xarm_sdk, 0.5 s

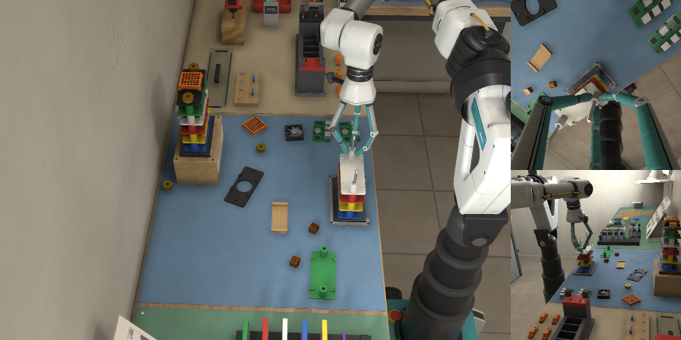R 267 -191 140, -1 20 -98, -95 -32 -6, 12, tips 0 -13 199, 10 5 199, -11 6 199. Base. Camera 435 868 1283, 5 -65 -76, -100 -4 -2
arm.set_servo_cartesian([267.0, -190.7, 140.2, -176.5, 11.3, -70.9])
arm.set_gripper_position(60)
arm.move_thumb(0.0, -13.4, 199.1)
arm.move_index(10.4, 5.0, 198.7)
arm.move_middle(-11.5, 5.7, 198.7)
base.move(0.0, 0.0, 0.0)

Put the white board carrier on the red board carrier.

arm.set_servo_cartesian([267.4, -190.1, 140.2, -176.5, 11.4, -70.9])
arm.set_gripper_position(90)
arm.move_thumb(0.0, -16.0, 199.1)
arm.move_index(13.6, 7.0, 199.4)
arm.move_middle(-14.4, 8.0, 199.1)
base.move(-0.1, 0.1, 0.0)
